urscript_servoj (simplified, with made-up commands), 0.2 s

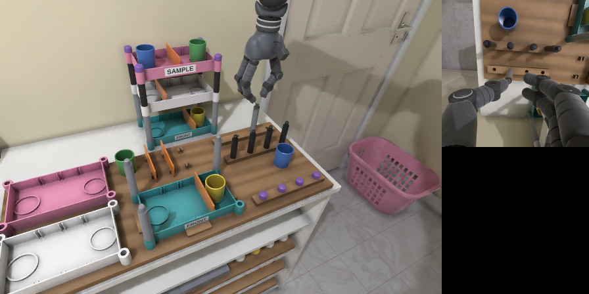R joints 130 52 -134 99 -76 22 61, 754 -483 194, -1 0 -100, 36 93 0, 25, tips 0 -24 176, 15 23 178, -15 24 178. Torso joints 600. Base. Camera 383 115 577, 48 -58 -66, -74 -67 6
servoj([2.2743, 0.9073, -2.3434, 1.7239, -1.3296, 0.3768, 1.0696])
rq_move(213)
set_thumb([0.000, -0.024, 0.176])
set_index([0.015, 0.023, 0.178])
set_middle([-0.015, 0.024, 0.178])
set_torso([0.600])
set_base([0.000, 0.000, 0.0000])

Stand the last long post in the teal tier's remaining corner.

servoj([2.2735, 0.9180, -2.3593, 1.6967, -1.3317, 0.3666, 1.0295])
set_thumb([0.000, -0.025, 0.176])
set_index([0.015, 0.024, 0.178])
set_torso([0.599])
set_base([0.000, 0.000, -0.0004])
